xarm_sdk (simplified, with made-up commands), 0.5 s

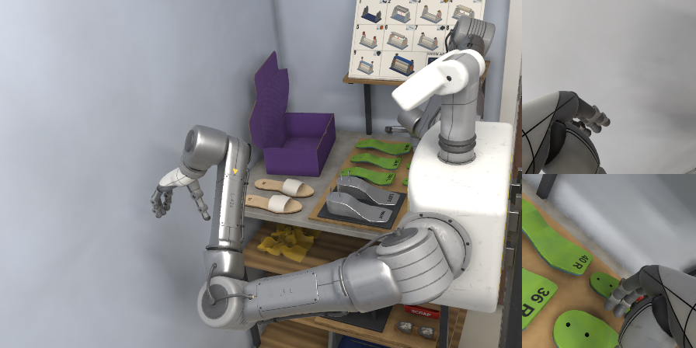R 240 -786 59, -10 1 -99, -8 -100 0, 67, tips 12 9 134, 25 92 136, 6 92 135, -11 93 131. L 673 36 354, 0 0 -100, -100 0 0, 104, tips 9 10 133, 25 -112 135, 6 -113 135, -11 -113 131. Base. Camera -33 951 1119, 40 -75 -52, -91 -38 -14
right.set_servo_cartesian([240.4, -785.7, 59.0, -179.8, 6.0, -4.7])
right.set_gripper_position(545)
right.move_thumb(11.8, 9.5, 133.9)
right.move_index(24.7, 92.2, 135.6)
right.move_middle(6.4, 92.2, 135.3)
right.move_ring(-11.3, 93.1, 131.3)
left.set_servo_cartesian([673.4, 35.8, 353.7, 179.9, 0.1, -90.0])
left.set_gripper_position(850)
left.move_thumb(8.8, 9.9, 133.1)
left.move_index(24.9, -112.5, 134.8)
left.move_middle(6.5, -112.6, 135.3)
left.move_ring(-11.4, -113.3, 131.3)
base.move(0.0, 0.0, 0.0)

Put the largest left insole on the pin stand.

right.set_servo_cartesian([241.2, -786.3, 40.3, -179.8, 6.0, -4.7])
right.set_gripper_position(529)
right.move_thumb(11.9, 11.5, 133.9)
right.move_index(24.7, 91.2, 135.6)
right.move_middle(6.4, 90.2, 135.4)
right.move_ring(-11.3, 91.1, 131.3)
left.set_servo_cartesian([673.2, 35.2, 353.8, 179.9, 0.1, -90.0])
base.move(-0.1, -0.1, 0.0)
